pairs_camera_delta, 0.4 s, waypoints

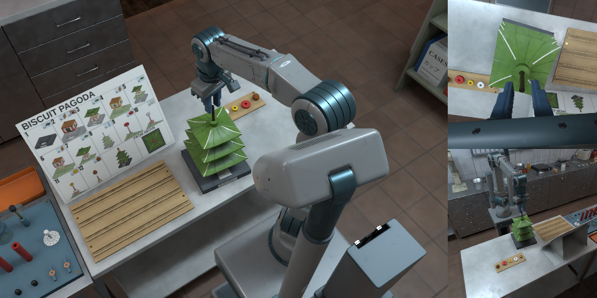R -32 -124 1185, 1 58 82, -68 61 -42, 24. Base. Camera 1195, -1 -58 -82

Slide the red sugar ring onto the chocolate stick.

position x=+17 y=-46 z=+2 rotation rx=+0.0 ry=-3.6 rz=-5.2 grip=+20 | base forward=+0 left=+0 turn_left=+0.0
